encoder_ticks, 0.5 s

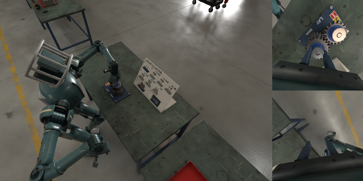R joints 137 88 -117 116 -80 107 106, 335 -417 244, 0 0 -100, -98 -22 0, 47. L joints 92 56 -89 121 -87 92 -138, 385 213 156, 0 0 -100, 39 92 0, 36. Torso joints 331. Base. Camera 537 -678 1213, 1 60 -80, 100 -3 -1
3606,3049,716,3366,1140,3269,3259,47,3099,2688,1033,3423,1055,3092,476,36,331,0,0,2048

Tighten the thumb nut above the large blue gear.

3603,3052,714,3369,1137,3265,3258,47,3084,2686,1045,3421,1052,3100,161,0,333,0,0,2048
